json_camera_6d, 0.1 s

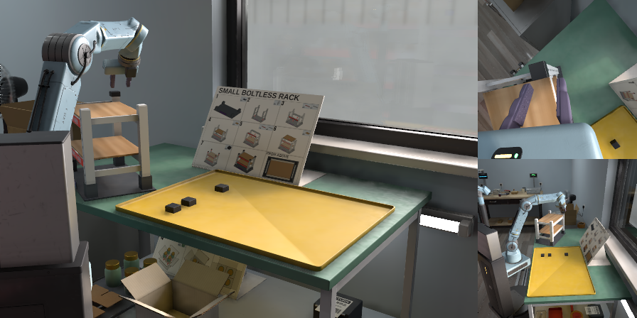R -369 -250 1717, -24 65 72, 91 -11 40, 40. Base. Camera 492, 0 -97 -26
{"arm": {"position": [-0.369, -0.250, 1.717], "rotation": [-0.341, -0.749, 0.569, 0.909, -0.109, 0.401], "gripper": 0.040}, "base": [0.000, 0.000, 0.000]}

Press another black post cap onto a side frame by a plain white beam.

{"arm": {"position": [-0.328, -0.229, 1.695], "rotation": [-0.249, -0.759, 0.601, 0.951, -0.073, 0.302], "gripper": 0.040}, "base": [0.000, 0.000, 0.000]}
